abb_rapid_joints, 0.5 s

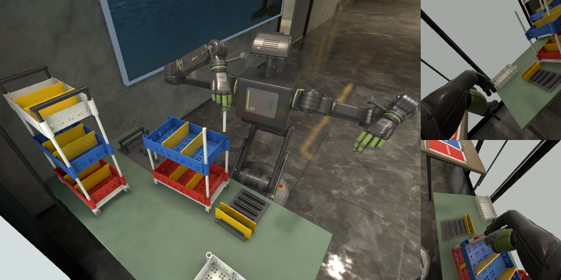R joints 114 35 -62 108 97 -94 44, 385 -64 504, 1 1 -100, 81 58 2, 3, tips 15 37 124, 24 54 125, 7 57 125, -10 42 56, -22 42 51. L joints 126 120 -81 117 118 -79 -22, 281 452 401, 35 -17 -92, -83 40 -39, 16, tips 15 -31 124, 24 -63 126, 6 -62 125, -10 -41 66, -21 -39 60. Torso joints 287. Base. Camera 1107 279 1002, -66 -38 -64, -48 88 -2
T_ROB_R: MoveAbsJ [114.4,35.2,-62.0,107.8,97.4,-94.1,43.6], vmax, fine, tool0;
T_ROB_R: g_MoveTo 3.1;
T_ROB_R: Set_thumb [15.0,37.3,124.3];
T_ROB_R: Set_index [24.0,53.8,125.4];
T_ROB_R: Set_middle [6.7,57.0,124.9];
T_ROB_R: Set_ring [-10.4,42.2,55.8];
T_ROB_R: Set_little [-22.1,42.0,50.8];
T_ROB_L: MoveAbsJ [126.1,120.0,-81.3,116.7,117.7,-78.9,-21.8], vmax, fine, tool0;
T_ROB_L: g_MoveTo 16.2;
T_ROB_L: Set_thumb [14.9,-31.3,124.3];
T_ROB_L: Set_index [24.0,-62.7,125.5];
T_ROB_L: Set_middle [6.0,-62.3,125.3];
T_ROB_L: Set_ring [-9.8,-40.6,66.2];
T_ROB_L: Set_little [-20.9,-39.4,59.5];
Set_torso [287.3];
Set_base [0.0,0.0,0.0];

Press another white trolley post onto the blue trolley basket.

T_ROB_R: MoveAbsJ [112.2,34.4,-62.9,111.1,95.3,-91.9,46.4], vmax, fine, tool0;
T_ROB_R: g_MoveTo 0.3;
T_ROB_R: Set_thumb [16.7,48.3,120.9];
T_ROB_R: Set_index [23.0,48.3,123.5];
T_ROB_R: Set_middle [6.3,51.2,122.1];
T_ROB_R: Set_ring [-10.6,42.4,55.6];
T_ROB_R: Set_little [-21.7,42.0,50.7];
T_ROB_L: g_MoveTo 16.4;
T_ROB_L: Set_thumb [14.9,-30.8,124.2];
T_ROB_L: Set_index [24.2,-63.5,125.6];
T_ROB_L: Set_middle [6.0,-63.0,125.4];
T_ROB_L: Set_ring [-9.8,-40.6,66.3];
T_ROB_L: Set_little [-20.6,-39.5,59.6];
Set_base [0.0,-0.1,0.0];
